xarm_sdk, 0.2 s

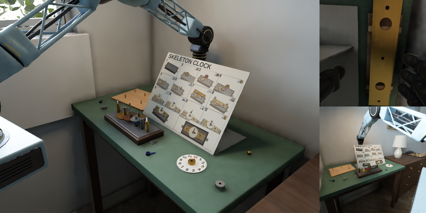R 894 -154 68, 1 0 -100, 96 -28 1, 98, tips 0 -62 176, 30 60 178, 0 60 178, -30 60 178. Base. Camera -81 -659 494, 74 54 -40, 59 -80 0
arm.set_servo_cartesian([893.7, -153.8, 68.0, 179.6, 0.1, 73.9])
arm.set_gripper_position(549)
arm.move_thumb(0.0, -61.7, 176.2)
arm.move_index(30.3, 60.0, 178.0)
arm.move_middle(0.0, 60.1, 178.2)
arm.move_ring(-30.3, 59.9, 177.9)
base.move(0.0, 0.0, 0.0)

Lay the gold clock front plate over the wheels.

arm.set_servo_cartesian([895.1, -154.3, 58.8, 179.5, 0.1, 73.9])
arm.set_gripper_position(551)
arm.move_thumb(0.0, -62.1, 176.2)
arm.move_index(30.3, 60.4, 178.0)
arm.move_middle(0.0, 60.5, 178.1)
arm.move_ring(-30.3, 60.3, 177.9)
base.move(0.2, 0.0, 0.0)
